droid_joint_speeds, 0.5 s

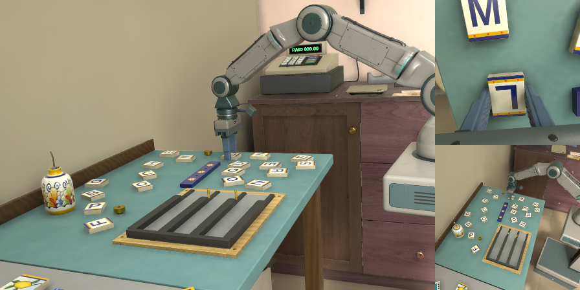R joints 0 54 1 70 -1 55 -5, 700 0 13, 0 0 -100, -11 99 0, 41. Torso joints 561. Base. Camera -83 1309 398, 52 -82 -22, -85 -52 -8

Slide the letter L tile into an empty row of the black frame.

[-0.03, -0.09, 0.00, 0.01, 0.00, 0.09, 0.03, 0.72, 0.000, 0.000, 0.000, 0.000]
